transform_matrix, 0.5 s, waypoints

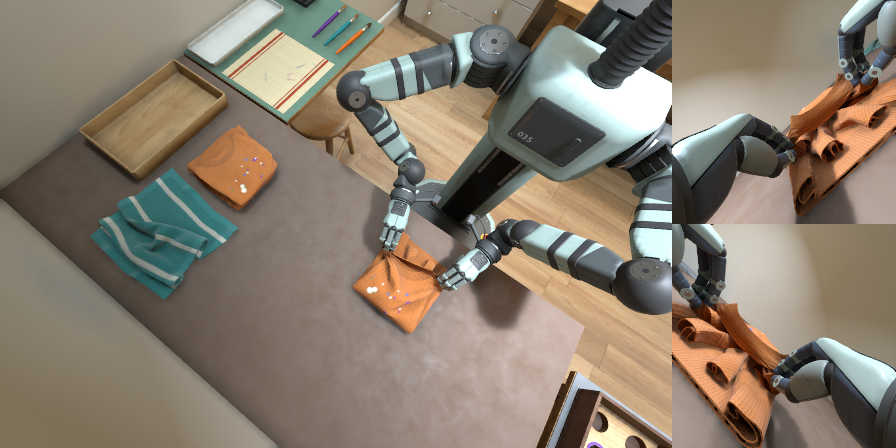R 458 -132 815, 58 27 -77, 77 13 63, 0, tips 13 37 102, 17 48 105, 3 49 105, -10 44 102. L 450 16 815, 58 -23 -78, -79 11 -61, 0, tips 14 -38 102, 17 -48 105, 3 -46 104, -11 -43 102. Base. Camera 784 -131 1616, -33 -18 -93, -61 79 7
right matrix: -0.274 0.766 0.582 0.458 0.953 0.134 0.273 -0.132 0.131 0.629 -0.766 0.815; gripper: 0.000; thumb: 0.013 0.037 0.102; index: 0.017 0.048 0.105; middle: 0.003 0.049 0.105; ring: -0.010 0.044 0.102
left matrix: -0.227 -0.785 0.576 0.450 -0.966 0.107 -0.235 0.016 0.122 -0.610 -0.783 0.815; gripper: 0.000; thumb: 0.014 -0.038 0.102; index: 0.017 -0.048 0.105; middle: 0.003 -0.046 0.104; ring: -0.011 -0.043 0.102
base: 0.000 0.000 0.000

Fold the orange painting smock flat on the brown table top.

right matrix: -0.275 0.766 0.581 0.458 0.952 0.134 0.273 -0.131 0.131 0.629 -0.766 0.815; thumb: 0.015 0.048 0.098; index: 0.017 0.039 0.101; middle: 0.003 0.045 0.103; ring: -0.010 0.045 0.102
left matrix: -0.227 -0.785 0.577 0.451 -0.966 0.107 -0.235 0.016 0.123 -0.610 -0.783 0.816; thumb: 0.014 -0.043 0.100; index: 0.017 -0.042 0.102; middle: 0.003 -0.045 0.103; ring: -0.011 -0.044 0.102
